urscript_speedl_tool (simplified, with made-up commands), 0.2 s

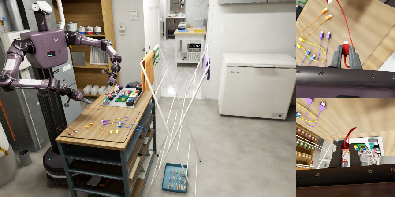R -472 686 1413, 56 69 45, -77 23 60, 15. L -351 669 1538, -35 82 -46, -32 35 88, 15. Base. Camera 848, -2 43 90, 100 4 0

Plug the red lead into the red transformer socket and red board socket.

right: speedl(in_tool([-0.027, -0.033, 0.021, -0.07, -0.20, -1.15]), a=5)
right: rq_move(255)
left: speedl(in_tool([-0.042, -0.012, -0.026, -0.03, 0.03, 0.91]), a=5)
left: rq_move(255)
set_base([0.000, 0.000, 0.00])
